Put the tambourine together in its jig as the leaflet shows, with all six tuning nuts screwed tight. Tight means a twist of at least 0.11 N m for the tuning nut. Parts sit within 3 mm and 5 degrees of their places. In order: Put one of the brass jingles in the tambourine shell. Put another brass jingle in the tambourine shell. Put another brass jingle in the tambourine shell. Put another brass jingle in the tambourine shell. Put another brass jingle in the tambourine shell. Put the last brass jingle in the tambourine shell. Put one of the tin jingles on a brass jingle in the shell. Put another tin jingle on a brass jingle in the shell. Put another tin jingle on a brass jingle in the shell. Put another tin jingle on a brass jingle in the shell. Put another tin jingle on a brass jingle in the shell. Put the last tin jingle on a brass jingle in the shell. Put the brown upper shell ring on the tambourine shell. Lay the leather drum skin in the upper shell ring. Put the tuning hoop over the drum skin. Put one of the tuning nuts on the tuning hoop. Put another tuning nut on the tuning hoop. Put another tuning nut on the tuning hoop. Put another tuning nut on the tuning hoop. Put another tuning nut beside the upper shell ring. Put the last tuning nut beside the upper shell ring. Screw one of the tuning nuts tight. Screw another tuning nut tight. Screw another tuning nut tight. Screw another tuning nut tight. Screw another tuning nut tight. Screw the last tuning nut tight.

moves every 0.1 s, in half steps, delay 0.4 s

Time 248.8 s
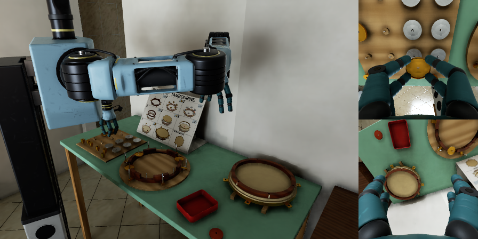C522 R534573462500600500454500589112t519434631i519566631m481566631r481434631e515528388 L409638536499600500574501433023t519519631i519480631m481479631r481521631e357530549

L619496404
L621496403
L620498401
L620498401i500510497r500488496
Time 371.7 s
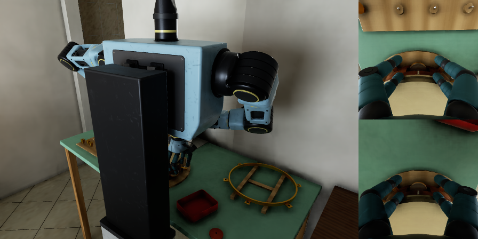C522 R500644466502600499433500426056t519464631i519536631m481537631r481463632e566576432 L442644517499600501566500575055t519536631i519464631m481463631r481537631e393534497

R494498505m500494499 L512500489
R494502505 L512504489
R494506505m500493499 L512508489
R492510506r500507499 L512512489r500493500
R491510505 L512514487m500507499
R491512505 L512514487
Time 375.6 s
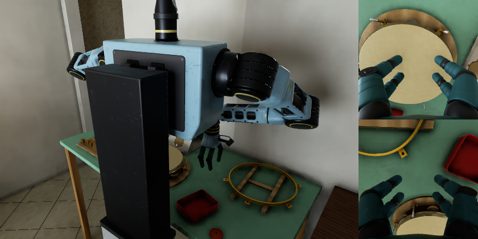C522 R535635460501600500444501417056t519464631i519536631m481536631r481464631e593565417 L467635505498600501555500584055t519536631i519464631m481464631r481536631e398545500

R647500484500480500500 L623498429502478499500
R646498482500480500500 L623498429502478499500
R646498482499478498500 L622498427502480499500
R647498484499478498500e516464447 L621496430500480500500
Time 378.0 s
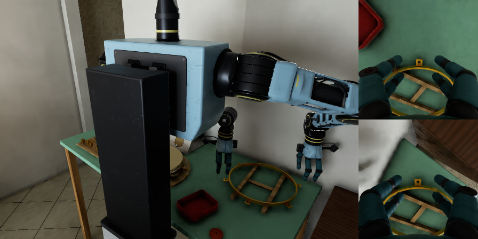C522 R628641451502600500487501401056t519464631i519536631m481536631r481464631e609548387 L545641461498600500511500599055t519536631i519464631m481464631r481536631e475583489

R496558500 L500560500
R493540499502500499500 L502540499
R487520500 L507520496
R482508500 L512508496
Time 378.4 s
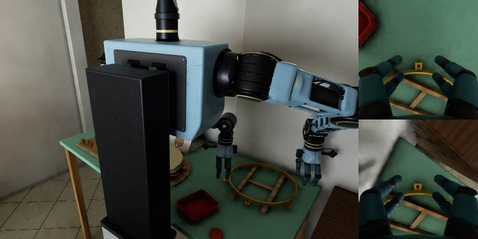C522 R629649451501600499487500401056t519464631i519536631m481536631r481464631e608551390 L545649462498600500512500599055t519536631i519464631m481464631r481536631e475584487

R485500501 L510502497
R489498501
hold
hold
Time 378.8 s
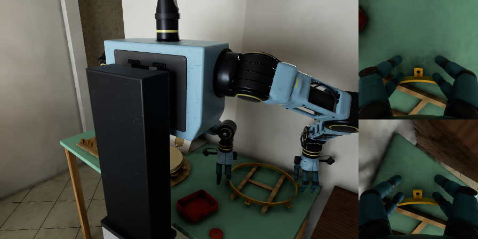C522 R628656451501600500487500401056t519464631i519536631m481536631r481464631e607555393 L546656462498600500512500599055t519536631i519464631m481464631r481536631e476585485

hold
hold
R493498499 L504498498
R487498502 L508500498
R485498501 L511500499
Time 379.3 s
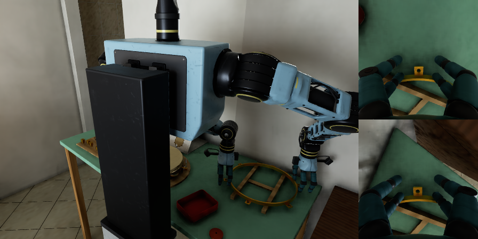C522 R627656451501600500487500401056t519464631i519536631m481536631r481464631e607556392 L548656462498600500512500599055t519536631i519464631m481464631r481536631e477585484

R483498502 L511498499
hold
R486496503 L508494498
R486484503 L508482498
R486468503 L508466498
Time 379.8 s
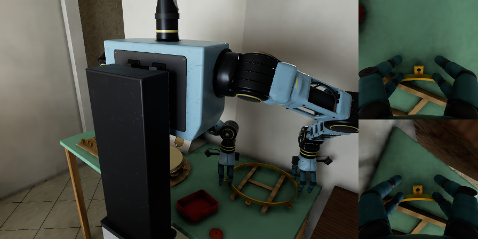C522 R626656451502600500487500401056t519464631i519536631m481536631r481464631e607555392 L548656461498600500512500599055t519536631i519464631m481464631r481536631e478585484

R486446503r500501501 L505444497
R481428503m500501499 L502426499
R469412505499500503500 L490410503500502496500
R451408509 L474406511
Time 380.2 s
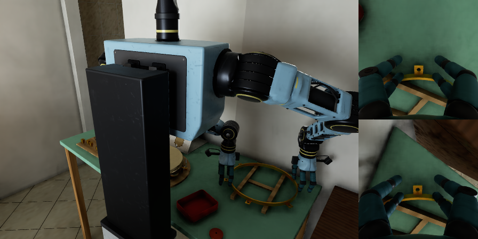C522 R626655451502600500487500401056t519464631i519536631m481536631r481464631e607555392 L549656462497600500512500599055t519536631i519464631m481464631r481536631e478585484

R422428519499502503500 L446424521
R396454525 L418450528499504498500
R377476531499502503500e501494520 L397474536
R365488535m500499500 L387488537
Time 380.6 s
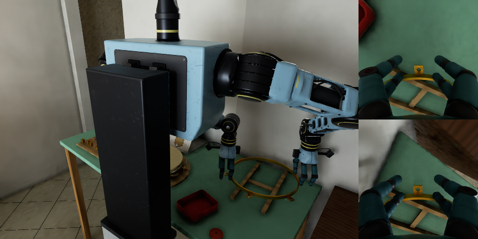C522 R626646451503600500487501401056t519464631i519536631m481536631r481464632e609551388 L548646462498600500512500599055t519536631i519464631m481464631r481536631e477583487

R362494534499502503500 L385494538500502500500
R361498532r500500499 L384496536500504500500
R361498532500502504500 L384496536
R361500535r500500499 L382498537500504500500r500500501
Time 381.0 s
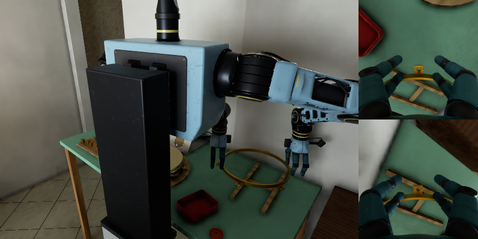C522 R615637454503600500485501401056t519464631i519536631m481537631r481464632e610547386 L537637466499600500514500599055t519536631i519464631m481464631r481536631e467583495

R361498535500502504500 L383498539
R361498535m500499501 L383498539500504500500
R362498534501502502500 L385496538r500499500
R361498532m500498501e469524576 L384496536
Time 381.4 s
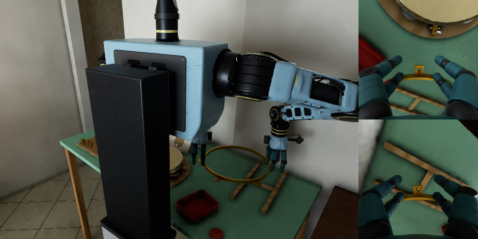C522 R596637460503600500484500401056t519464631i519536631m481537631r481464631e609549392 L519637472499600500515500599055t519536631i519464631m481464631r481537631e449581501

R361498532501502502500e463524582 L384496536500504500500
R361498532m500498500 L384498536r500498499
R362498534502502504500 L385498538499504498500
R362498534r500501500 L387496537499504498500
